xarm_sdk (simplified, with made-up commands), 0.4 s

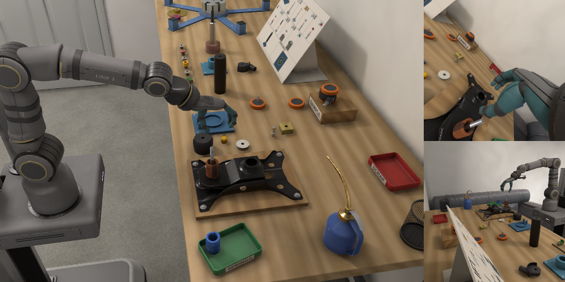R 527 -16 197, 20 0 -98, 98 1 20, 49, tips 13 9 105, 20 70 105, 5 70 105. Base. Camera 392 -816 817, 11 76 -64, 99 -15 -1
arm.set_servo_cartesian([527.3, -16.2, 196.8, 168.2, -0.1, 90.4])
arm.set_gripper_position(514)
arm.move_thumb(12.6, 8.7, 104.6)
arm.move_index(20.1, 69.8, 105.0)
arm.move_middle(5.4, 70.3, 105.0)
base.move(0.0, 0.0, 0.0)

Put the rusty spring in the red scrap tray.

arm.set_servo_cartesian([505.1, -45.1, 134.0, 166.1, -0.2, 86.0])
arm.set_gripper_position(519)
arm.move_thumb(12.8, 8.3, 104.6)
arm.move_index(20.1, 70.0, 105.0)
arm.move_middle(5.5, 70.4, 105.0)
base.move(-0.1, -0.1, 0.0)
